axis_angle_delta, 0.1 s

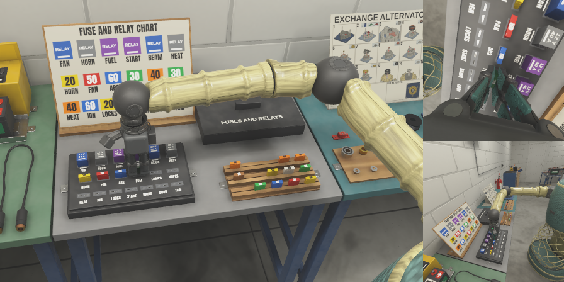R 798 103 865, 0 0 -100, 90 -43 0, 8. Base. Camera 109 450 1747, 53 -46 -71, -60 -79 6

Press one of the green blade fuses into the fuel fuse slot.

position: 0.0 0.0 -1.6; rotation: -0.83 0.55 -0.09 0.2; gripper: 0.0
base: 0.0 0.0 0.0
